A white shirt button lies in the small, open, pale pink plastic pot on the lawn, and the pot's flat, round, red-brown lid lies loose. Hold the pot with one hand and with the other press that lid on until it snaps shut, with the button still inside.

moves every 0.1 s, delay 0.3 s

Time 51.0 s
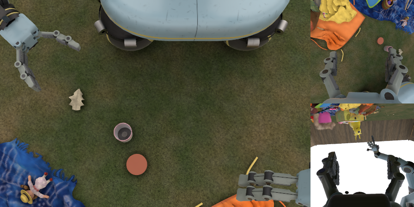C576 R445655311573507432568499573104e430579371 L551640241461590481412470538104e576579331

hold
R500503501e500503500 L500503501
R500510502e500509500 L500512502e500511501
R500519503501500500500e500517499 L500521503501500500500e500520501
R500525502e501522492 L500526502e500524500
R500526501e502523486 L500526500e500525499
R500524499e501522489 L500523499e499524499
R500521499e500521497 L500519499e499524500
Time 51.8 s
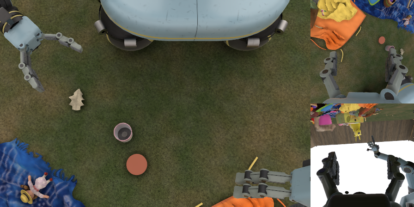C576 R445661312573508432568498573104e430583371 L551647242461590482412470537104e576583331

R500517498e498519507 L500515499e499524500
R499510497499500500500e496515517 L500507497499500500500e498522500
R500502497e497507512 L500500497
hold
R500498500
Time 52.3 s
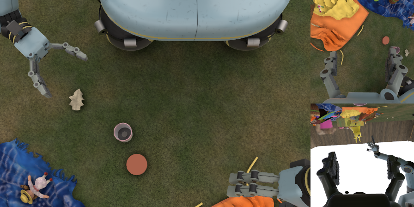C576 R445672311573508432568499573104e431595368 L551658241461590482412470537104e576596331

hold
hold
R498504487504506498500
R496508473509512497500
R495509468511515495500
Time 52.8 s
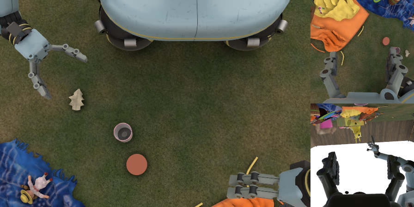C576 R445672311573507432568499573104e430596371 L551657240461590481412470537104e575599331

R493508470511515495500
R493507472510515494500
R492506474510515493497
R492506476510516492500
R492505478510515492497
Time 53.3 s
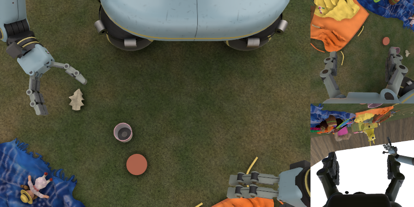C576 R443676297558514420581483556104e432597371 L551658240461590481412470537104e575599331

R492505480509515491500
R492505482509515491500
R492505483509514490500
R492504485509514490500
R493504486508514490500
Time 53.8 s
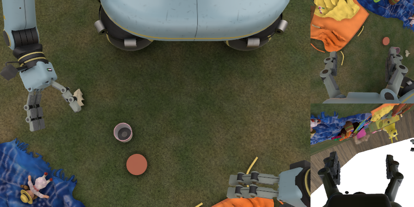C576 R439679285538522410588462528100e435598372 L551658240461590481412470537104e575599331

R494504489508514489497
R495504489508514489500
R495505491507513489496
R496505492507513488500
R497505493507513488500
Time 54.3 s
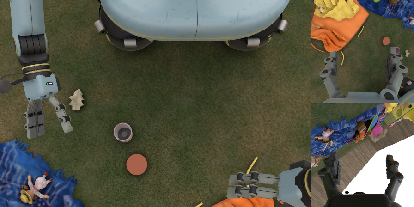C576 R435682278521530407583445501100e438599374 L551658240461590481412470537104e575599331

R498504494507513488500
R498505495507513488500
R499505496507512488500
R500505498507512487497
R501505499507512487500
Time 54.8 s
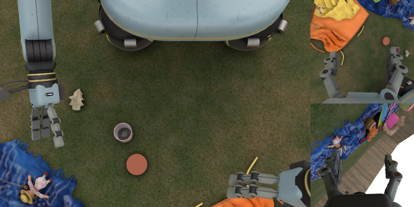C576 R433685273505541409564428472096e441600374 L551658240461590481412470537104e575599331

R503505499507512487500
R504505500507512487500
R504505501507512487500
R506505502507512487500
R507505501507511487500
